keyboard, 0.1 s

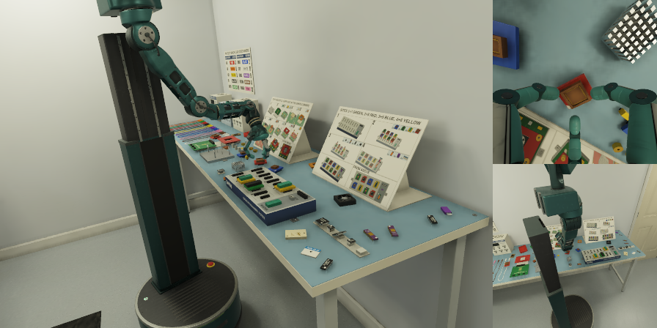R 16 474 1487, 0 100 0, -53 0 85, 53, tips 0 -35 140, 30 17 140, -31 18 140. Base. Camera 509, -4 32 95, 99 11 0

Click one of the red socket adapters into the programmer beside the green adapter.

> f3
